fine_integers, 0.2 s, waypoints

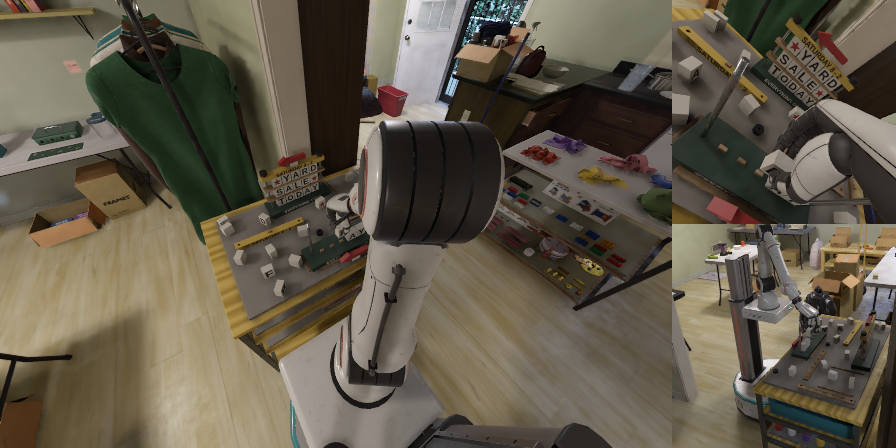R 483 -197 134, 0 -10 -100, 100 2 0, 21, tips 21 43 176, 34 86 178, 8 85 177, -15 61 79, -31 59 72. Base. Head -31 49. Camera 7 115 804, 56 -34 -75, -52 -85 0
48281,-19701,13423,21506,21912,-1029,2121,2112,4297,17589,3357,8563,17758,830,8534,17735,-1464,6093,7929,-3132,5947,7230,0,0,0,-5477,8502

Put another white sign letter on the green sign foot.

48284,-19680,11039,21498,21909,-1022,625,2340,6743,16803,3154,7360,17320,775,7338,17231,-1500,6145,7890,-3016,5848,7267,4,2,0,-5473,8503
